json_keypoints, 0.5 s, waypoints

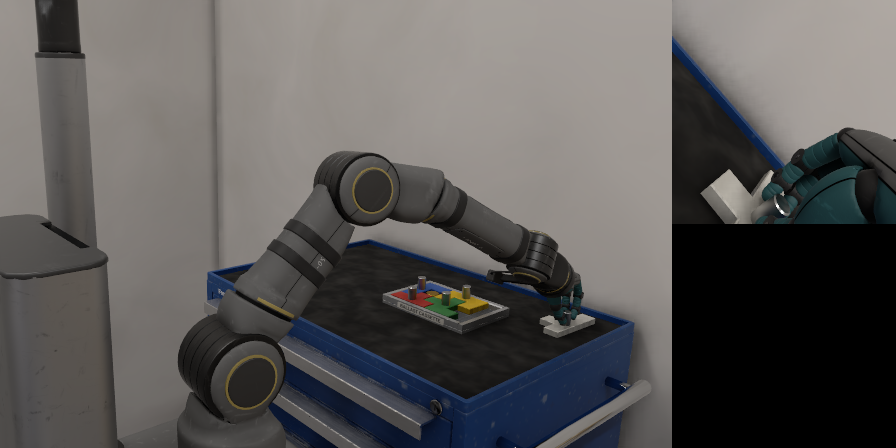R 668 -83 28, 35 3 -94, 93 8 35, 9, tips 13 29 104, 20 51 105, 5 50 105. Base. Camera -323 -623 437, 64 73 -24, 76 -65 3
{"arm": {"points": [626.0, -85.9, 140.8, 654.2, -83.7, 23.3, 681.2, -81.4, 33.3], "thumb": [12.9, 28.6, 104.0], "index": [20.3, 50.5, 105.0], "middle": [4.9, 49.7, 105.4]}, "base": [0.0, 0.0, 0.000]}

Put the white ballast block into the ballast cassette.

{"arm": {"points": [627.2, -85.7, 170.2, 659.7, -83.2, 54.3, 678.4, -81.6, 61.3], "thumb": [14.7, 44.8, 98.3], "index": [18.3, 42.5, 102.0], "middle": [4.6, 40.5, 101.4]}, "base": [0.0, -0.1, 0.000]}
